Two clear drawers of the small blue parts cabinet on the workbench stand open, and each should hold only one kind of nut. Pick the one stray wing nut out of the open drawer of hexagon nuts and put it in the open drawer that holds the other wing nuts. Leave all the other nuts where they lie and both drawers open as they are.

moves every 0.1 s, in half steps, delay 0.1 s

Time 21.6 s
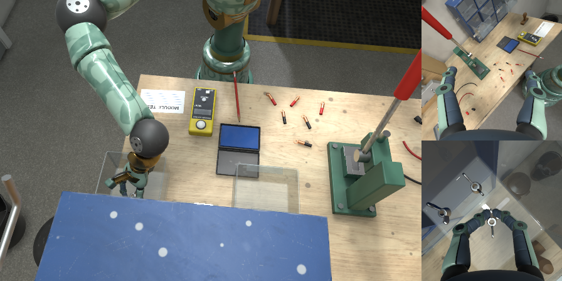C563 R461663298465587465429500570002t500492596i500506597e443607365 L590601398452556433443538573083t500550596i500451597e620622470

Rt500492500i500510500
Rt500495500i500507500
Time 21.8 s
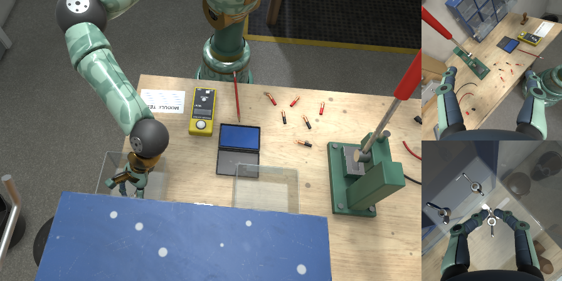C563 R461663298465587465429500570014t500486596i500511597e443607365 L590601398452556433443538573083t500550596i500451597e620622470

hold
hold
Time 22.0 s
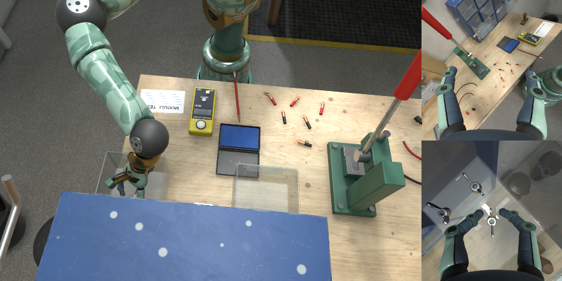C563 R461663298465587465429500570021t500484596i500515597e443607365 L590601398452556433443538573083t500550596i500451597e620622470

R501494502
R501482504
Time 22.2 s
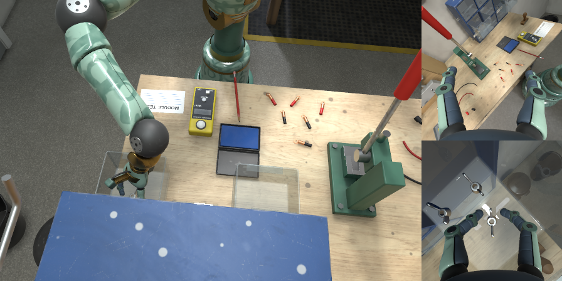C563 R461663298465587465429500570021t500484596i500516597e443607365 L590601398452556433443538573083t500550596i500451597e620622470

R504468507
R506458509
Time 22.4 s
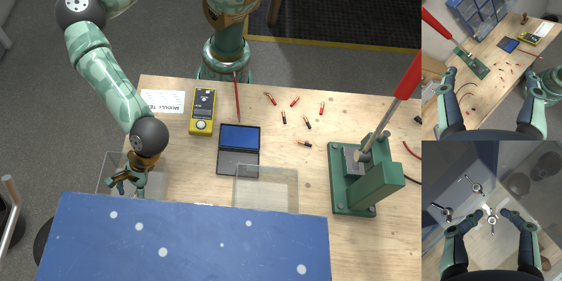C563 R461660299465587465429500570021t500484596i500516597e443606365 L590601398452556433443538573083t500550596i500451597e620622470

R506452509
R507448511
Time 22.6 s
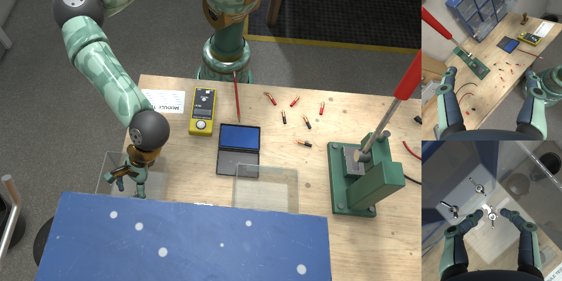C563 R462655299465587465429500570021t500484596i500516597e442604366 L590601398452556433443538573083t500550596i500451597e620622470

R507442513496498499500
R504436515489494499500
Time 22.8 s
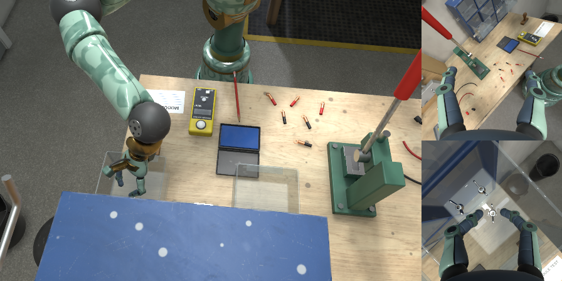C563 R463649300465586463429501570021t500484596i500516597e441603367 L590601398452556433443538573083t500550596i500451597e620622470

R501432520485490498500
R498426525478486495500
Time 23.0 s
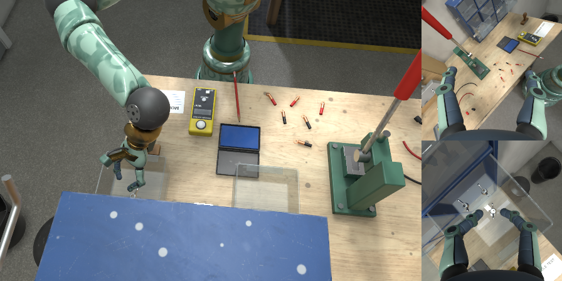C563 R463642302467584457426505567021t500484596i500516597e438600371 L590601398452556433443538573083t500550596i500451597e620622470

R497424526474482495500
R497426526474480495500
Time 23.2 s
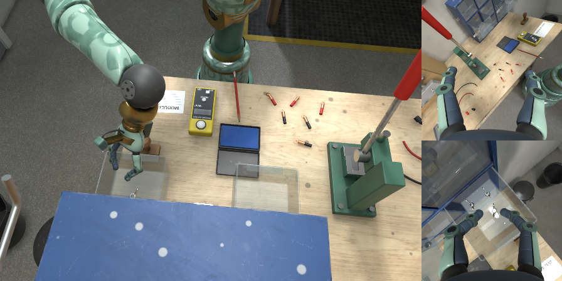C563 R462634304472580447422513561021t500484596i500516597e434596376 L590601398452556433443538573083t500550596i500451597e620622470

R497430526474482495500
R497444521478486495500e480488541
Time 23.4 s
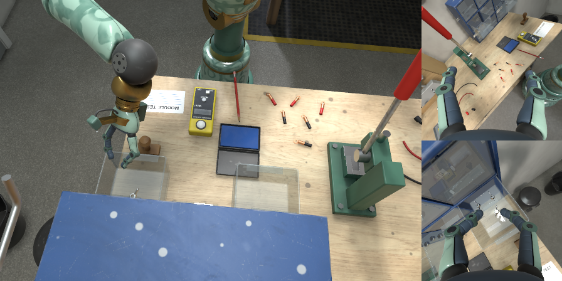C563 R462626307478575438418520554021t500484596i500516597e431593382 L590601398452556433443538573083t500550596i500451597e620622470

R498460515484490496500
R498478509491494498500
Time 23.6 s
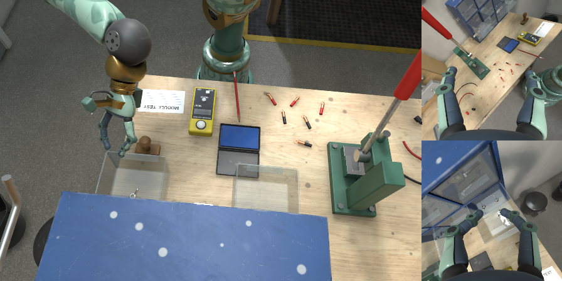C563 R462622308481571433417525549021t500484596i500516597e429592386 L590601398452556433443538573083t500550596i500451597e620623470

hold
hold
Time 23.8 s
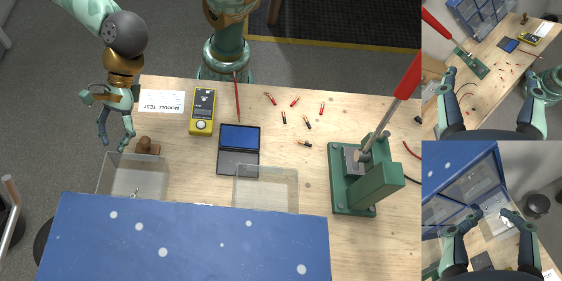C563 R462621308482570431416525548021t500484596i500516597e429592386 L590601398452556433443538573083t500550596i500451597e620622470

hold
hold
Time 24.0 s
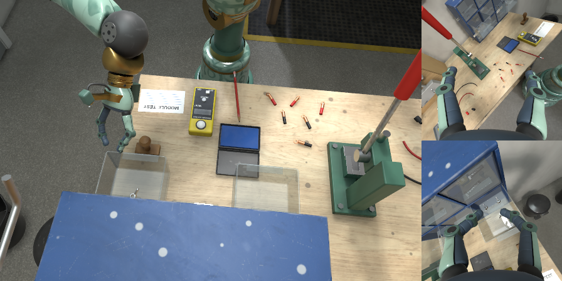C563 R462621308482571431416525548021t500484596i500516597e429592386 L590601398452556433443538573083t500550596i500451597e620622470

hold
hold
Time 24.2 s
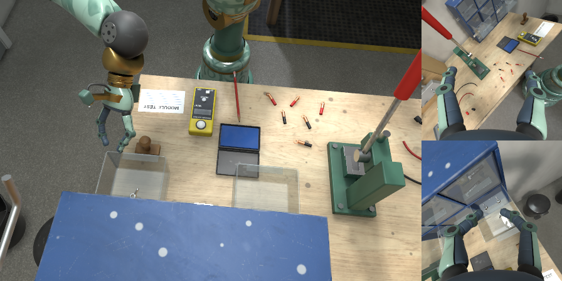C563 R462621308482571431416525548021t500484596i500516597e429592386 L590601398452556433443538573083t500550596i500451597e620622470

hold
hold
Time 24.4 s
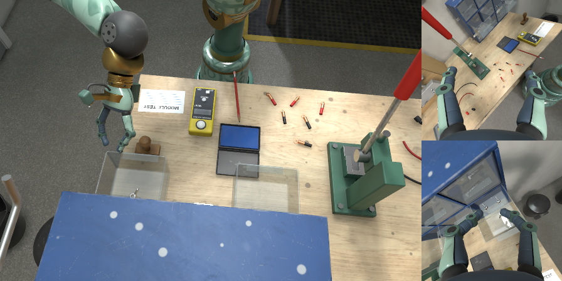C563 R462621308482571432416525548021t500484596i500516597e429592386 L590601398452556433443538573083t500550596i500451597e620622470

hold
hold
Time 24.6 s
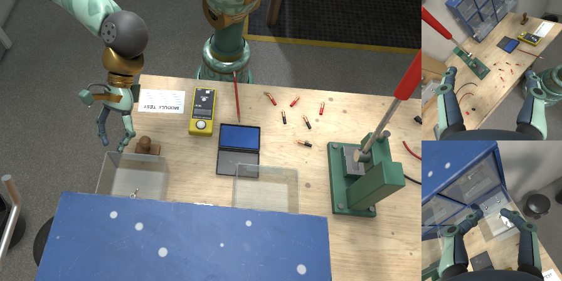C563 R462621308482571432416525548021t500484596i500516597e429592386 L590601398452556433443538573083t500550596i500451597e620622470

done
